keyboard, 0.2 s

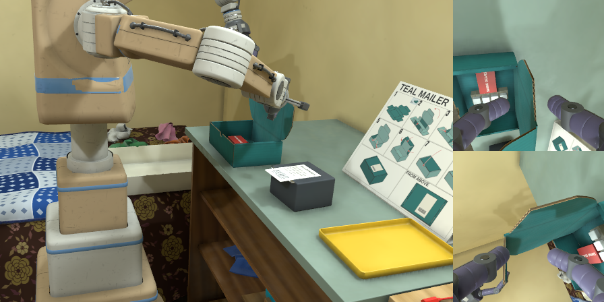R 163 311 1287, 22 32 92, -34 91 -24, 35, tips 0 -26 146, 0 26 147. L 77 274 1601, 31 93 -21, 90 -21 38, 35, tips 0 26 146, 0 -26 147. Base. Camera 1336, 2 34 94, 100 -5 0

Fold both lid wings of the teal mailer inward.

R> d7 r10 s3 k9 e3 j11 L> d1 f2 j1
